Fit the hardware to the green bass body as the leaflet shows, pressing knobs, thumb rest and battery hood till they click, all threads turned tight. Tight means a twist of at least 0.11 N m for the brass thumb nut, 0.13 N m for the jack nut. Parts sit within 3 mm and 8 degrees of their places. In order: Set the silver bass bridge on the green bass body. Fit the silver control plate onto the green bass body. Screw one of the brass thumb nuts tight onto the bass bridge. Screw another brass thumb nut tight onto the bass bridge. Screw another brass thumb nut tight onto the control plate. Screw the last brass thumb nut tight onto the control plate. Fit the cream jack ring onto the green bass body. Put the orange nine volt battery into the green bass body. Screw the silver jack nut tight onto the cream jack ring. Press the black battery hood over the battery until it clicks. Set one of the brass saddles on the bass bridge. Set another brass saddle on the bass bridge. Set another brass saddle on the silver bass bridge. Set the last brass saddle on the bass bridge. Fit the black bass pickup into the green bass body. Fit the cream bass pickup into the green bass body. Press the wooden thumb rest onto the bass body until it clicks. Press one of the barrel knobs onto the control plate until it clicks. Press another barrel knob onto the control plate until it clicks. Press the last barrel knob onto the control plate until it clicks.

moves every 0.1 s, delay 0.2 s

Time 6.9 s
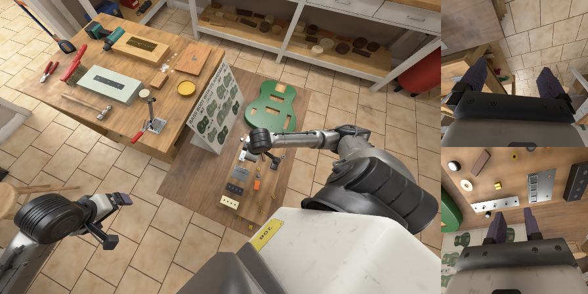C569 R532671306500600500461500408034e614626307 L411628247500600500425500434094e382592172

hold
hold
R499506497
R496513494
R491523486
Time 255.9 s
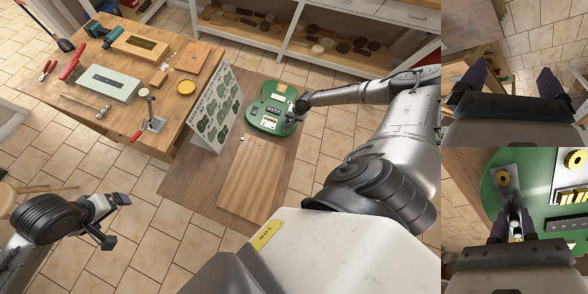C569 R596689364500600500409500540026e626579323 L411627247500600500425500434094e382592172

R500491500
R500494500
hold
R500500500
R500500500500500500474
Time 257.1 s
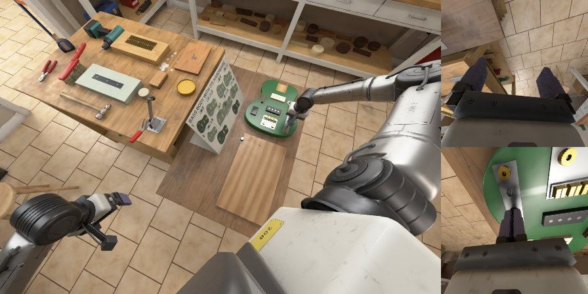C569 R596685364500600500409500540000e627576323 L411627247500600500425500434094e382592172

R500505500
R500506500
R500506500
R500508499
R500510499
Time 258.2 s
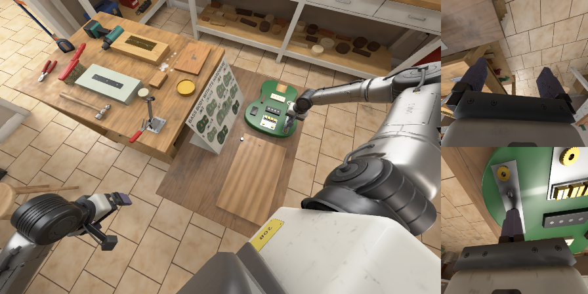C569 R596687364500600500409500540000e626577323 L412628247500600500425500434094e382592172

R500501500
R500498500
R500497500
hold
R500499500
hold
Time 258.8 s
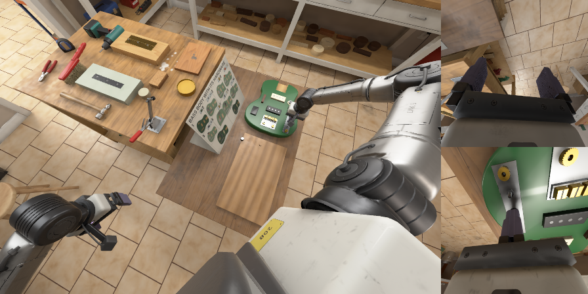C569 R596686364500600500409500540000e627576323 L411627247500600500425500434094e382592172

R500499500
R498493499
R494486498
R479485493
R463488488500500500531
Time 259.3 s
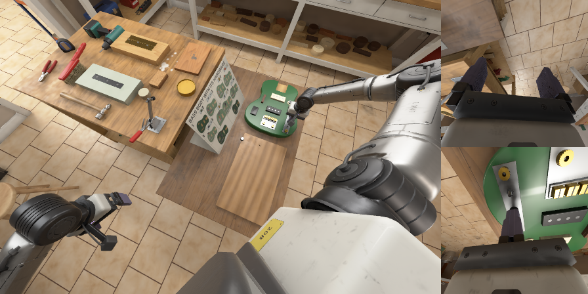C569 R596684364500600500409500540000e627575323 L411627247500600500425500434094e382592172

R452495483
R447500480
R445503480500499500500
R445504480e486531507
R444505480
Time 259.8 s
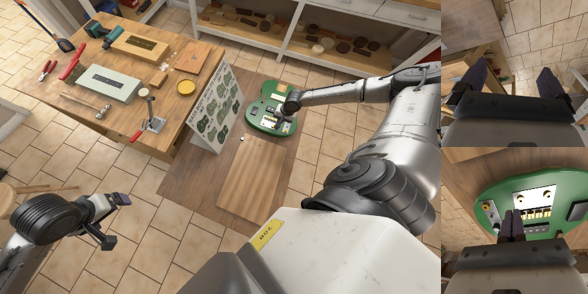C569 R573680356500600500408500540006e626578324 L412627247500600500425500434094e382592172

R444505481
R445506480
R446507480
R450510482500499501500
R458513485
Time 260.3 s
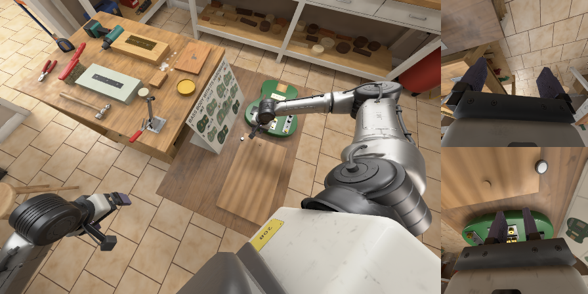C569 R543682345501600500408501539031e615596327 L412627247500600500425500434094e382592172

R473516490
R487516495
R496510498
hold
hold
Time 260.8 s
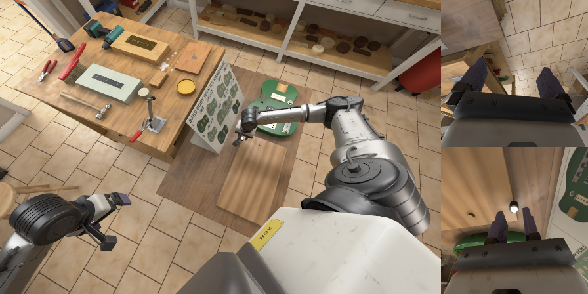C569 R528690339500600500408500539031e603612328 L411627247500600500425500434094e382592172

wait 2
R501504500
R501508500
R501514500
R500518500e494506499
R500516500
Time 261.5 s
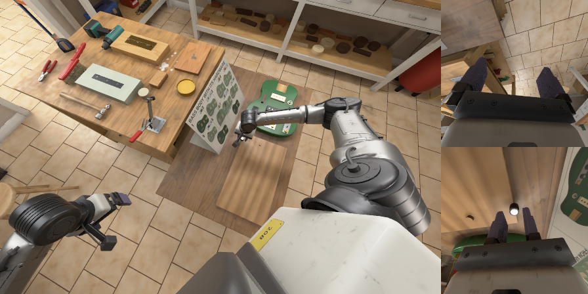C569 R528691339500600500408500539031e602613327 L412627247500600500425500434094e382592172

R500510500
R500505500
R500502500
hold
R500500500500500499469
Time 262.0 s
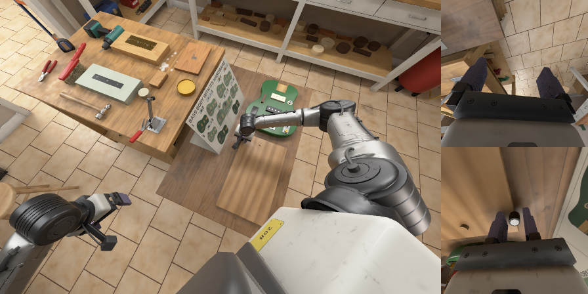C569 R528698339500600500408500539031e600616327 L412627247500600500425500434094e382592172

hold
hold
hold
hold
hold
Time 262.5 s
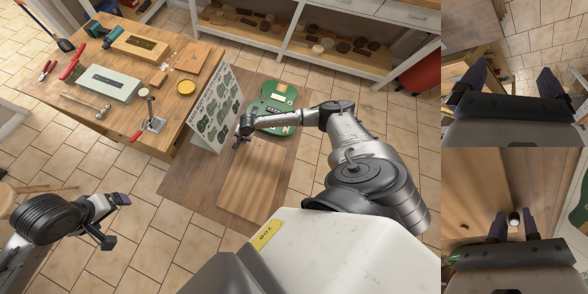C569 R528699339501600500408501539031e600616327 L411627247500600500425500434094e382592172

hold
hold
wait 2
R501492500
R502483501
R510472504
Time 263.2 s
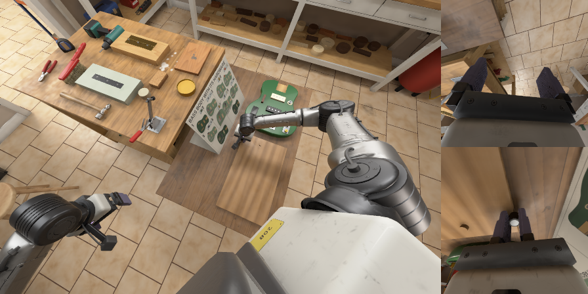C569 R528698339501600500408501539018e600616327 L411627247500600500425500434094e382592172

R521466506
R536469509500500500500
R548478511
R554487513
R555493514
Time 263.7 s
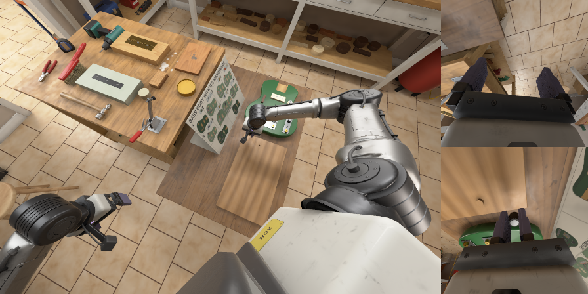C569 R539683342500600500408500539018e609604328 L411627247500600500425500434094e382592172

R556497514500501500500
R556498514
R556498514
R555499514
R552503513
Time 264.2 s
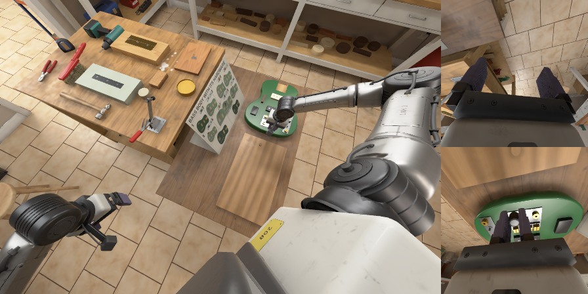C569 R569680350500600500408500540018e624582325 L412627247500600500425500434094e382592172

R545506511500501500500
R530510507
R515512504
R505509501
hold
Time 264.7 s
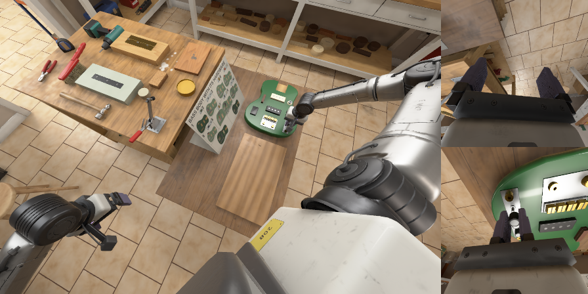C569 R592683355500600500408500540018e628571322 L412627247500600500425500434094e382592172

hold
hold
hold
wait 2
R500501500
R500503500
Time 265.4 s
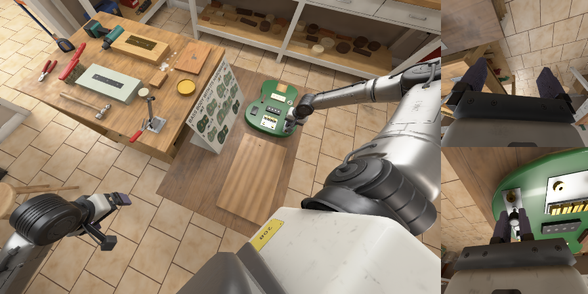C569 R593685355500600500409500540018e628572322 L411627247500600500425500434094e382592172

R500505500
R500505500
R500504500
R500504500
R500505500
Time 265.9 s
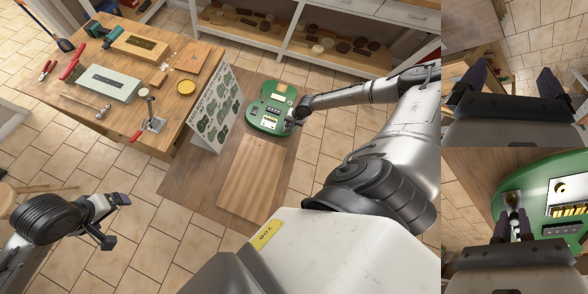C569 R593687356500600500408500540018e627574323 L411627247500600500425500434094e382592172

R500505500
R500504500
R500504500
R500504500
hold
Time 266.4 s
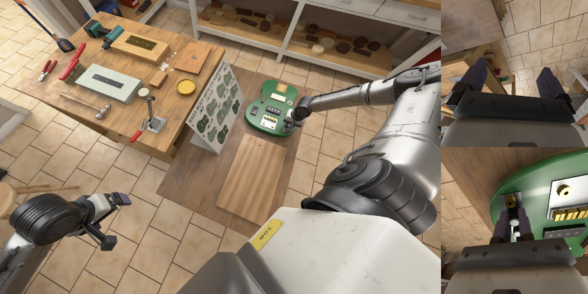C569 R593689356500600500409500540018e627576323 L411627247500600500425500434094e382592172

R500500500
hold
hold
hold
hold
hold
R500500500500500500510
R500500500500500500508
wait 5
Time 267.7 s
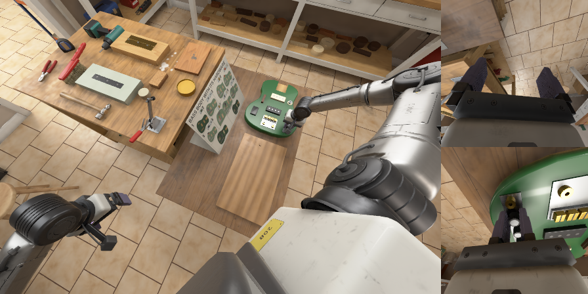C569 R593689356500600500409500540025e627577323 L411627247500600500425500434094e382592172

R500496500
R499492500
R499490501
R500491500
R500495500
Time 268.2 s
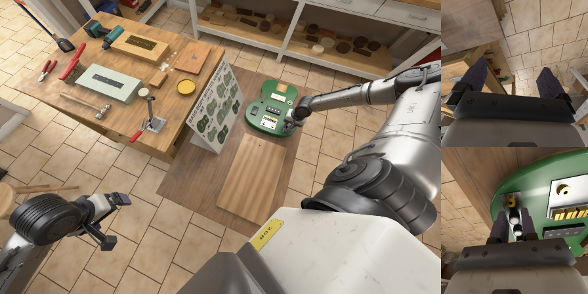C569 R593688356500600500408500540026e627575323 L411627247500600500425500434094e382592172

hold
hold
R500500500500500500474
hold
hold
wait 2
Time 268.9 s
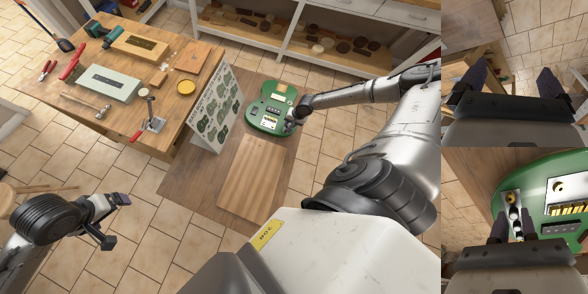C569 R592685356500600500409500540026e627573323 L411627247500600500425500434094e382592172

hold
hold
hold
hold
R500502500
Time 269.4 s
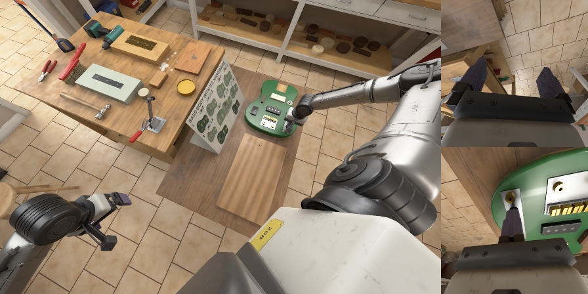C569 R592685356500600500409500540000e627573323 L412627247500600500425500434094e382592172

R500505500
R500506500
R500506500
R500508499
R500510499
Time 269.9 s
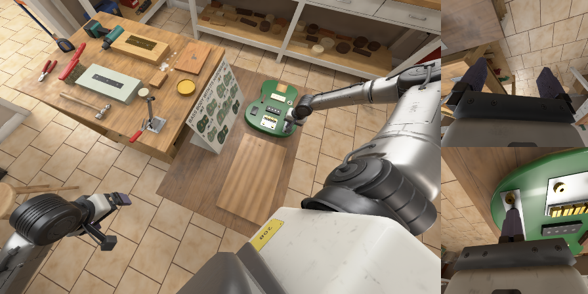C569 R592686356500600500409500540000e627574323 L412627247500600500425500434094e382592172

R500512499
R500514499
hold
hold
R500510499
R500506499
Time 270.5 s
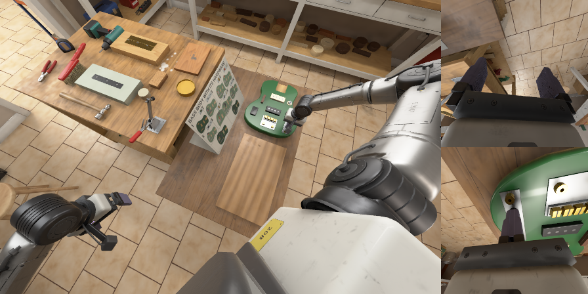C569 R592687356500600500409500540000e627575323 L412628247500600500425500434094e381592172

R500502499
R500498499500500500500
R500497499
hold
hold
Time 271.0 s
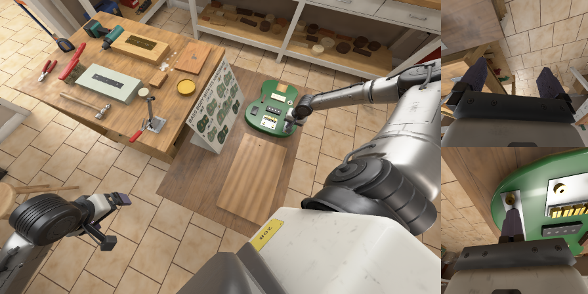C569 R592686355500600500409500540000e627574323 L411627247500600500425500434094e382592172

hold
R500492500
R500481501
R502467504
R505457508500500500540
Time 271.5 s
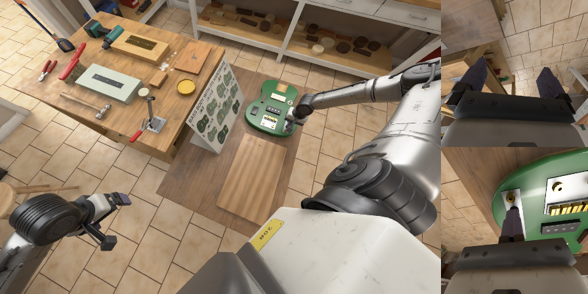C569 R592683355500600500409500540000e628572323 L411627247500600500425500434094e382592172

R513457520500500500540
R521464534500500500540
R527474544500500500540
R530482548500500500540
R531486549500500500540
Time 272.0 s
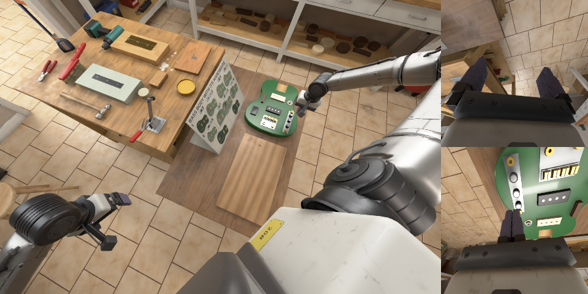C569 R599663367500600500409500540005e629557320 L412627247500600500425500434094e382592172

R530487548500500500540
R529488547500500500533
R527489542
R520492531500500499500
R513496520
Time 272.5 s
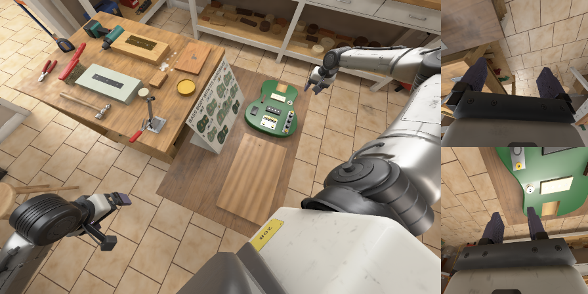C569 R615655392499600500409499540050e628566323 L412627247500600500425500434094e382592172

R506499510
hold
hold
hold
hold
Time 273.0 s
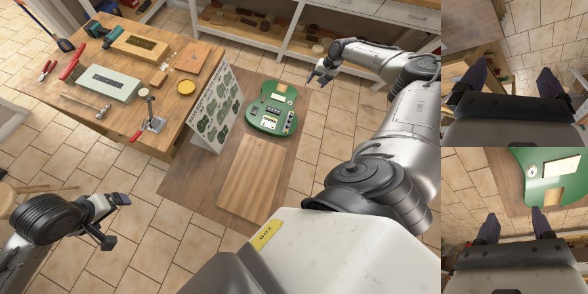C569 R620653400500600500409500540060e625575325 L411627247500600500425500434094e382592172

hold
hold
hold
hold
hold
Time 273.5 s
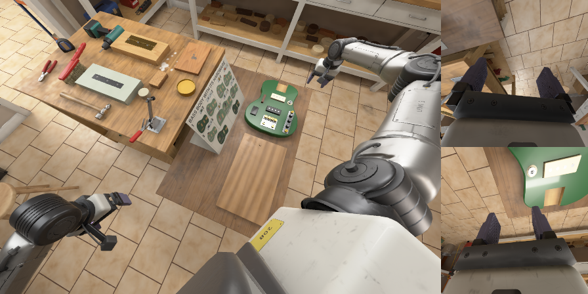C569 R620653400500600500409500540060e625574325 L412627247500600500425500434094e382592172

hold
hold
hold
hold
hold
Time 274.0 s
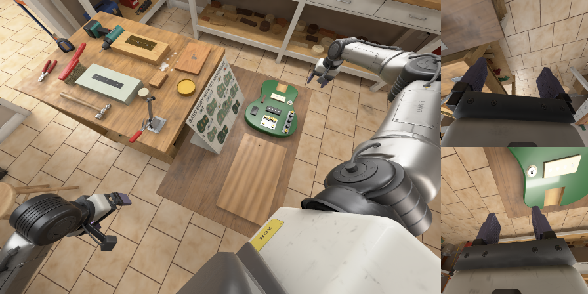C569 R620653400500600500409500540060e625574325 L412627247500600500425500434094e382592172

done
